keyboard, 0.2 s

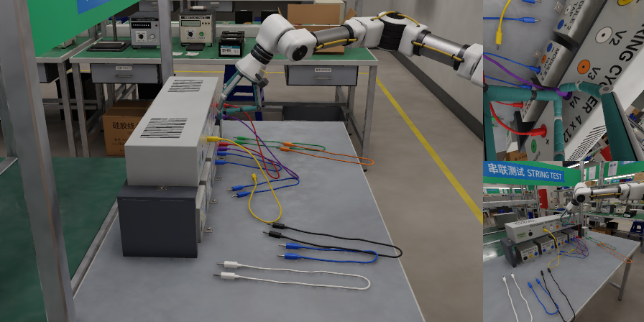R -68 485 1454, -57 82 4, -82 -57 5, 14, tips 0 -16 168, 9 -7 192, -10 -7 194. Base. Camera 1460, 0 40 92, 100 0 0

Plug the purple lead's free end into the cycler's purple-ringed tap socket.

> a3 r1 z7
